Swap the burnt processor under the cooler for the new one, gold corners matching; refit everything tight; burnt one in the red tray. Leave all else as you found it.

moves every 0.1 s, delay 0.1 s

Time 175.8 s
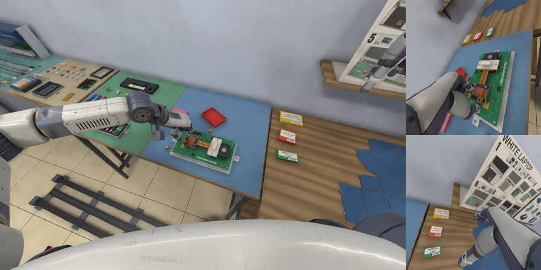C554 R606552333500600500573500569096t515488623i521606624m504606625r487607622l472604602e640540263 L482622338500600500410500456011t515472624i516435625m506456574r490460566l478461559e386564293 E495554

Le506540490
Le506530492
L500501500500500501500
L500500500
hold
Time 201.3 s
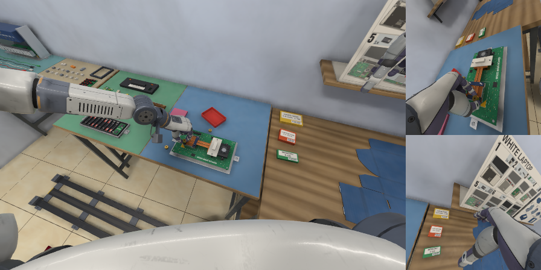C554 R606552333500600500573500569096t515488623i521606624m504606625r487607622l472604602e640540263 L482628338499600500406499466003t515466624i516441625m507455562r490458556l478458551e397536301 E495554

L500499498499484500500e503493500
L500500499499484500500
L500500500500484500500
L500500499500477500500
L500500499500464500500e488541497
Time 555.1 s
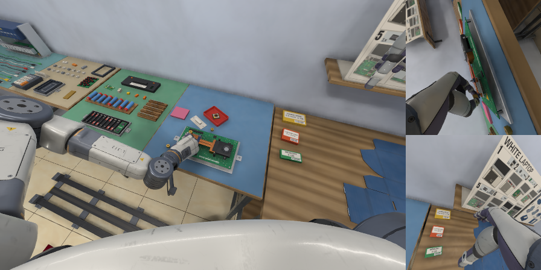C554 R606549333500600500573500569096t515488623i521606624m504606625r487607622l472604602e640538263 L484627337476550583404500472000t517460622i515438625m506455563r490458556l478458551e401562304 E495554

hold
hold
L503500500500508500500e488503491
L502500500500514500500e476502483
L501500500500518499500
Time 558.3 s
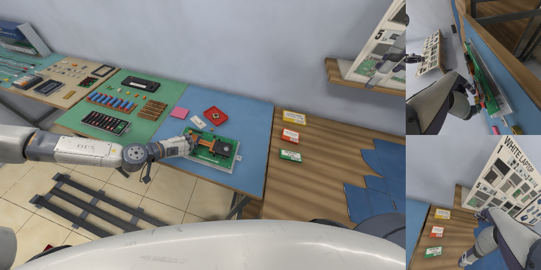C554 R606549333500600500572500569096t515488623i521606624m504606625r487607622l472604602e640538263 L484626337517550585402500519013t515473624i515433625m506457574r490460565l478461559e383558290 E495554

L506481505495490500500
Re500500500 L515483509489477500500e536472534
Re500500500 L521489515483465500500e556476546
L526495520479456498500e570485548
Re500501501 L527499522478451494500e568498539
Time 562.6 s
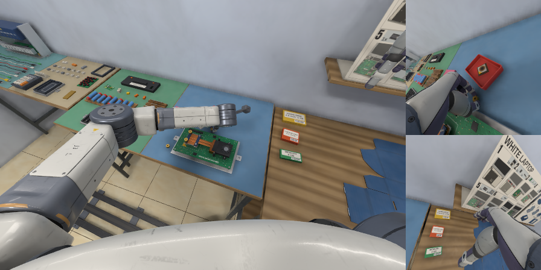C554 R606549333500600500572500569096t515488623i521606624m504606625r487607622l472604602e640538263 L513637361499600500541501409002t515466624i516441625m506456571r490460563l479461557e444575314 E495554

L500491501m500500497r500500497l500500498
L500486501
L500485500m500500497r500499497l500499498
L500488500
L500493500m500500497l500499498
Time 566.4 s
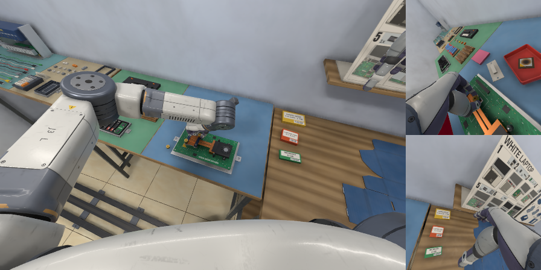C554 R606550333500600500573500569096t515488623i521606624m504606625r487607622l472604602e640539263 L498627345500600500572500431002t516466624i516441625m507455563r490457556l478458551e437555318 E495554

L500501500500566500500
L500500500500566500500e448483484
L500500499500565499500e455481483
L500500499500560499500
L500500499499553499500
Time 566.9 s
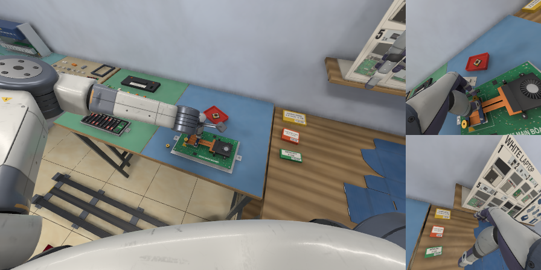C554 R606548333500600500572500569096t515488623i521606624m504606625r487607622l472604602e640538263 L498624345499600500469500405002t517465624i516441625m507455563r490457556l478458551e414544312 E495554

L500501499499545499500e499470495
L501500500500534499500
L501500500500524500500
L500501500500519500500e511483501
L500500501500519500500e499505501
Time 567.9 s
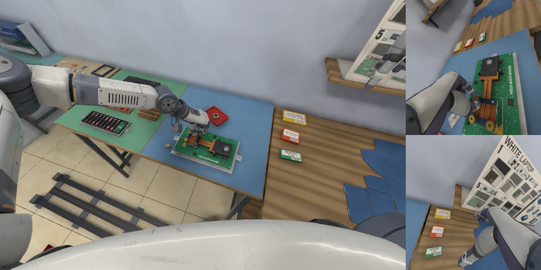C554 R606549333500600500572500569096t515488623i521606624m504606625r487607622l472604602e640538263 L499625344500600500402500479002t516466624i516441625m507455563r490457556l478458551e407544309 E495554

L499501500500548500500e520552505
L500501500500556501500
L500501500500563501500t500489497
L500501500500565501500e562502519
L500501499500566500500e565492517
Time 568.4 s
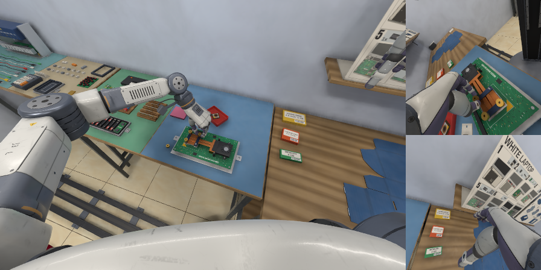C554 R606549333500600500573500569096t515488623i521606624m504606625r487607622l472604602e640538263 L498625344500600500420500559002t516466624i516441625m507455563r490457556l478458551e418565312 E495554

L500501500500566501500
L500501500501567501500
L500501500501566501500
L500501500501566501500e540488501
L500501500501566502500e529490500
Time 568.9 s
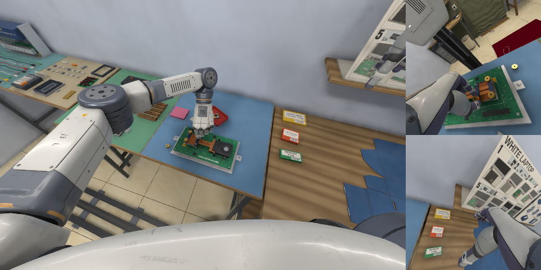C554 R606549333500600500573500569096t515488623i521606624m504606625r487607622l472604602e639538263 L498625344502600500518500598003t516466625i516442625m507455563r490457556l478458551e446563317 E495554

L500500500501553502500t499494498i500505498
L500500500501530502500t499500500i500499500e505500499
Lt499502500i500498500
Lt499504500i500496500
L500500501501500500500
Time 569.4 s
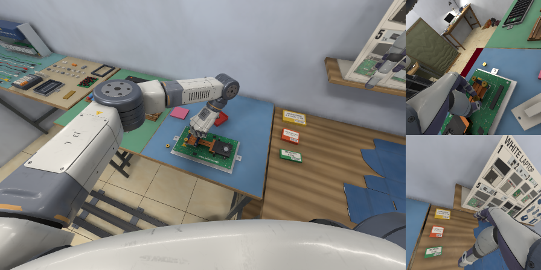C554 R606549333500600500572500569096t515488623i521606624m504606625r487607622l472604602e640538263 L498625344500600499578500563005t517468625i516440625m507455563r490457556l478458551e454560317 E495554

Li500498500
Lt499501500i499499501m500502503r500500503l501502502
Li499499501m500503505r500501504l501503503
Lm500501507r500502507l500501504
Lt499500500i500499500r500500504l500501503
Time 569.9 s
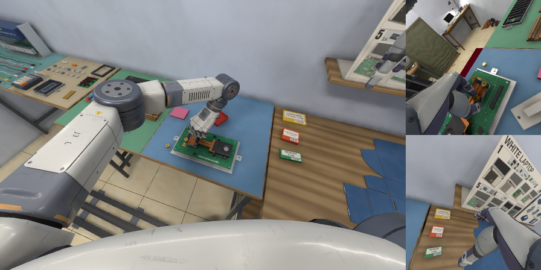C554 R606549333500600500572500569096t515488623i521606624m504606625r487607622l472604602e640538263 L498625344500600500578500563009t516471625i515436626m507457566r490458558l479460553e454560317 E495554

Lm500500503r500500504
Lm500500502r500500502l501500502
Lm500500502r500500502l501500502
L500500500500496500500m499500502r500500502
L500500500500475500500l500500502
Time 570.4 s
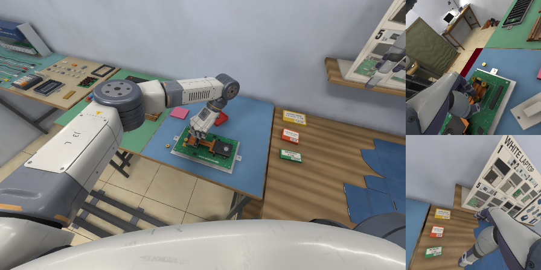C554 R606549333500600500572500569096t515488623i521606624m504606625r487607622l472604602e640538263 L498625344500600500577500563010t515471625i515435626m507458572r490459564l479461557e454560317 E495554

L500501500500452500500m500499502r500501501
L499501500500438500500e477512499
L499501500500435500500m500499501
L499500501500434499500
L499500500500434499500e442512493
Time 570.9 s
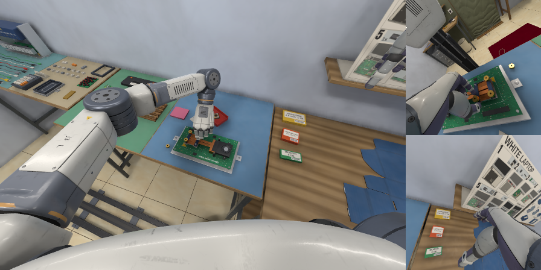C554 R606549333500600500572500569096t515488623i521606624m504606625r487607622l472604602e639538263 L498625344499600500503500600010t515471625i515435626m506457574r490460566l478461559e446565317 E495554

L499500500500434499500
L500500500500435499500
L500500500500434499500e437506480
L500499500501435499500
L500499499501442499500e452487482
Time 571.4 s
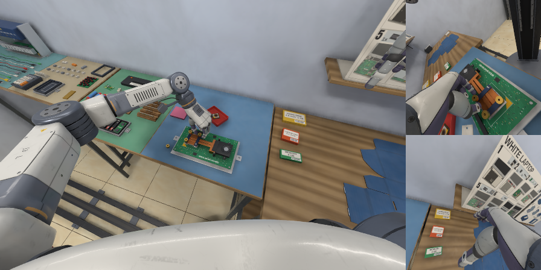C554 R606549333500600500572500569096t515488623i521606624m504606625r487607622l472604602e640538263 L498626345499600500411499546010t515471625i515435626m506457574r490460566l478461559e418571311 E495554

L501499498501451498500
L501499499501456499500
L501499499500459499500e485477496
L501500499500461499500
L500500499500463499500
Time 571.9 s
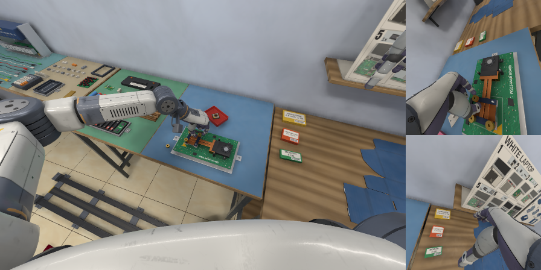C554 R606549333500600500572500569096t515488623i521606624m504606625r487607622l472604602e640538263 L498625344500600500405500468010t515471625i515435626m506457574r490460566l478461559e402563305 E495554

L500500499500461500500
L500500501500457500500
L501500501500453500500
L501500501500447500500e525519510
L501500501500441500500
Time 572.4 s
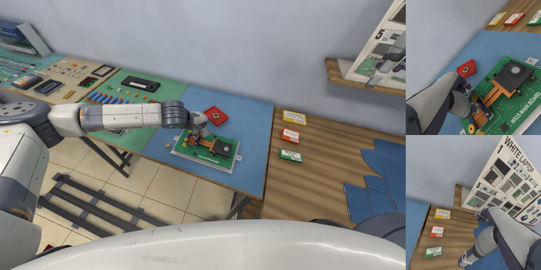C554 R606549333500600500572500569096t515488623i521606624m504606625r487607622l472604602e640538263 L498625344500600500450500413010t515471625i515435626m506457574r490460566l478461559e403565305 E495554

L501500501501436500500e549521516
L501500500500434500500
L500500500500434501500e559509515
L500501499499434501500e559487517
L500500500499434501500e557468517
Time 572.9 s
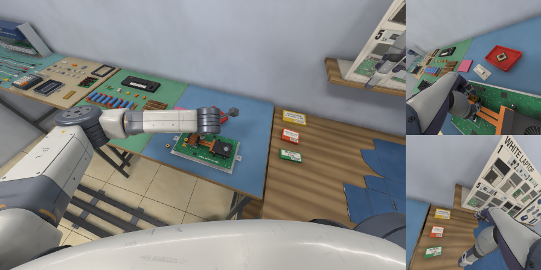C554 R606549333500600500573500569096t515488623i521606624m504606625r487607622l472604602e640538263 L498625344501600500553500415010t515471625i515435626m506457574r490460566l478461559e425575312 E495554

L500499500499435501500t500497500i500504500e551467512
L500499500499451501500t500494500i500507500e536479506
L500499499499475501500t500494500i501507500
Lt500494500i501503500
Lt500497499i501505499
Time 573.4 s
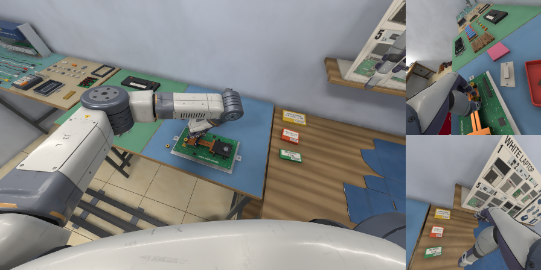C554 R606549333500600500573500569096t515488623i521606624m504606625r487607622l472604602e639538263 L498625344500600500597500476004t515467625i516439627m506457574r490460566l478461559e445564317 E495554

Lt500492497i501509497m500500498r500500499l500500499
L500500500500501500500t501488495i502513495m500500497r500500497l501500497
L500500500500518500500t501487496i502513495m500500497e494480503
L500500501500542500500m500500497r500500497l501499497
L500499500500559500500m500500497r500500497e466467501
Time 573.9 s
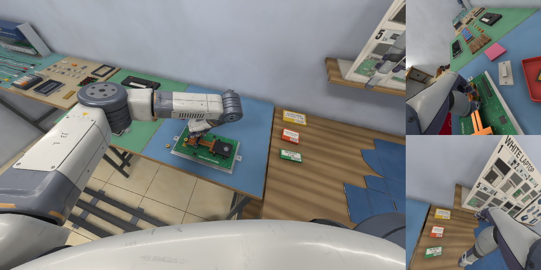C554 R606549333500600500572500569096t515488623i521606624m504606625r487607622l472604602e640538263 L498625344500600500593500462002t515466624i516441626m506456571r490460563l479461556e444562317 E495554

L500499500500565500500m500500497l500499498
L500499500500565500500m500500497r500500497l500500498
L500500500500565500500
L500499499500566500500t502488496m500500497r500499497l500499498e445485485
L500499499500565500500e450481483
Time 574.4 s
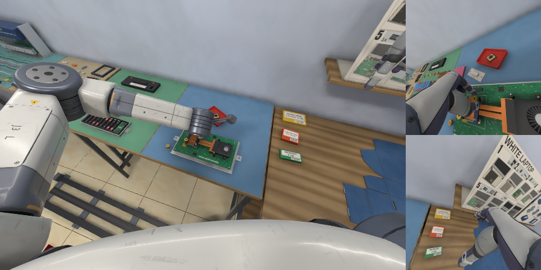C554 R606549333500600500573500569096t515488623i521606624m504606625r487607622l472604602e640538263 L498626345499600500508500400002t515466624i516441626m506456567r490460559l479460553e424550315 E495554

L500499499500560499500m500500497r500499498
L500500499500553499500e476478488
L500500499499548499500t502490497m500499498r500499499l500499499
L500499500499538499500
L500499500500528499500
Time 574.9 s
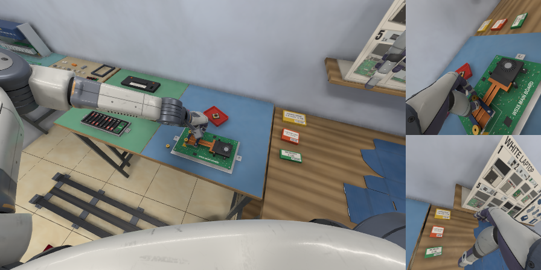C554 R606549333500600500572500569096t515488623i521606624m504606625r487607622l472604602e640538263 L498626344499600500424499435002t515465624i516439626m506455563r490458557l478458551e409539309 E495554

L500499500500521499500r499499499
L500499501500519500500e505495501
L500500502500519500500e491520500
L500500501500520500500t500493498i501511497e480540498
L499500501500524500500t499495499i500506499m500500501r500500501l501501501e480553497
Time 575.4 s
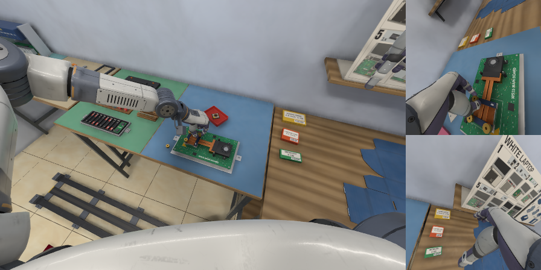C554 R606549333500600500572500569096t515488623i521606624m504606625r487607622l472604602e639538263 L498625344500600500406500466003t517466624i516441626m506455563r490457556l478458551e411534309 E495554

L500500501500531501500m500500502r500500502e486561496
L500500500500538500500m500501503r500501502l501501502e499563498
L500501500500544500500i501508497r500501502e514554502
L499501501500552500500t498493498i501509497
L500501500500561501500t498492498r500499500
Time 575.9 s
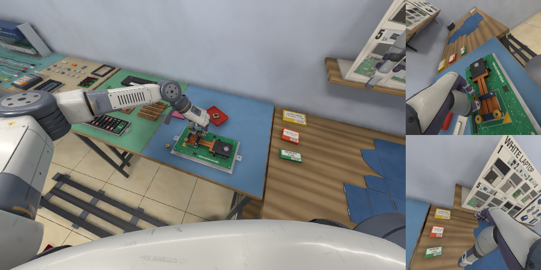C554 R606549333500600500572500569096t515488623i521606624m504606625r487607622l472604602e640538263 L498625344500600500403500525003t517466625i516440626m507456565r490458559l479459553e408561308 E495554

L500500500500565501500t499491497i502511496m500499499r500499498l500500499
L501500500500567501500t499490497i502512496m500499498e566494518
L501500500500566501500t499489496i502513496r500499498l500499498e566487514
L500500500501566501500i502512496m500500498
L500500500501567501500
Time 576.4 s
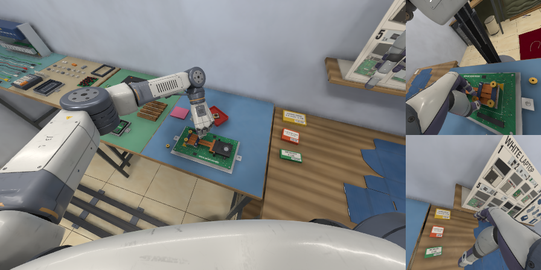C554 R606549333500600500573500569096t515488623i521606624m504606625r487607622l472604602e640538263 L498625344501600500478501598003t517467625i516442626m507455564r490457557l478458551e435564316 E495554

L501500500501566501500i502511496r500500499
L501500500501566502500e533487500
L501500500501559502500t499492498i501507498e518492499
L500499501501538502500t499498500i500501500
L500500501501515501500t500502500i500499500r500500501
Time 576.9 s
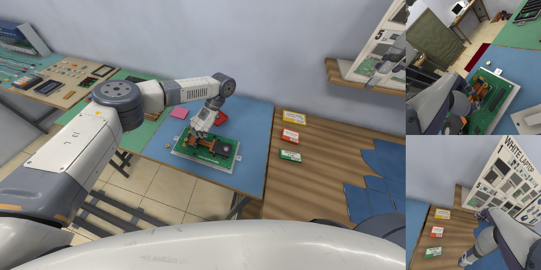C554 R606549333500600500573500569096t515488623i521606624m504606625r487607622l472604602e639538263 L498625344501600499573500568004t517468625i516442625m507455563r490457556l478458551e453560317 E495554

Lt500504500i500497500
L500500501t500505500i500496500
Lt499503500
Lt499500500i499497500m500501503r500501502l500501502
Lm500501504r500502504l500501503
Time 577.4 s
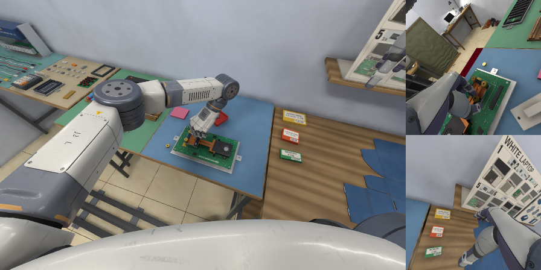C554 R606549333500600500572500569096t515488623i521606624m504606625r487607622l472604602e639538263 L498625344500600500577500563011t517472625i516437626m507455563r490457557l478458551e454560317 E495554

Lt499499500m500502506r500501504l501502506
Li500499500m500500507l500501504
Lr500500502l500500503
Lm499499504r500500502l500500502
Lr500500502
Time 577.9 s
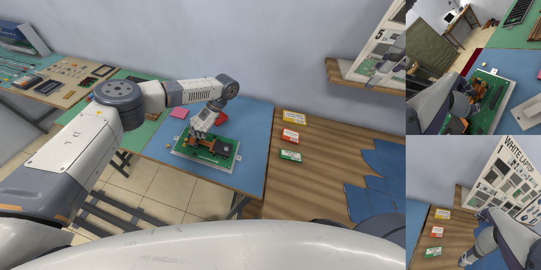C554 R606549333500600500572500569096t515488623i521606624m504606625r487607622l472604602e640538263 L498625344500600500577500563010t515471625i515435626m506457572r490459562l478460557e454560317 E495554

Lm500500502r500500502
Lr500500502l501500501
hold
L500500500500483500500r500501501
L500500500500458500500r500501501l500501501
L499501500500440500500r500501501
L499501500500435499500e469514500
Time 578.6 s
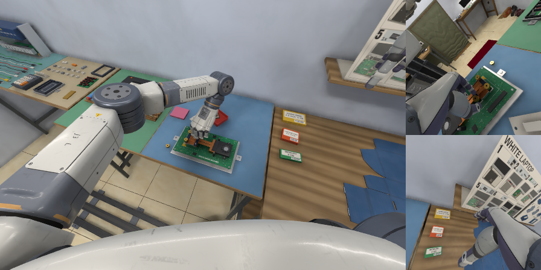C554 R606549333500600500572500569096t515488623i521606624m504606625r487607622l472604602e639538263 L498625344500600500551500586010t515471625i515435626m507457574r490460565l479461559e453562317 E495554

L499500500500435499500
L499500500500434499500
L500500500500434500500e440513490
L500500500500434500500
L500500500501435499500e436504482
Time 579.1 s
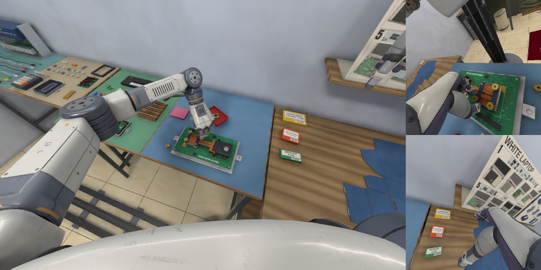C554 R606549333500600500572500569096t515488623i521606624m504606625r487607622l472604602e640538263 L498625344499600500455499589010t515471625i515435626m507457574r490460566l479461560e432570315 E495554

L499500500501434499500
L500499499501440498500
L501499499501448498500e462490484
L501499499501454499500
L501499500500457499500e480489491
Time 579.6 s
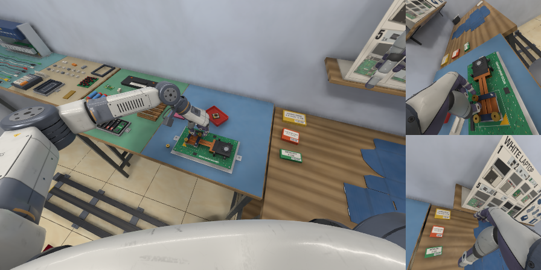C554 R606549333500600500572500569096t515488623i521606624m504606625r487607622l472604602e640538263 L498625345499600500400499499010t515471625i515435626m507457574r490460566l479461560e406569306 E495554

L501500499500458499500e488499493
L500500498500459499500
L500500499500458500500
L500500500500455500500
L501500501500452500500
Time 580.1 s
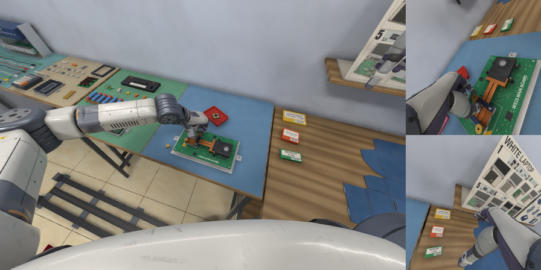C554 R606549333500600500572500569096t515488623i521606624m504606625r487607622l472604602e640538263 L498625344500600500425500434010t515471625i515435626m507457574r490460566l479461560e401568303 E495554

L501500501500446500500
L501500501500439500500e541521514
L501500501501435500500
L501500501501433501500e559520515
L501501499499433501500e561503517
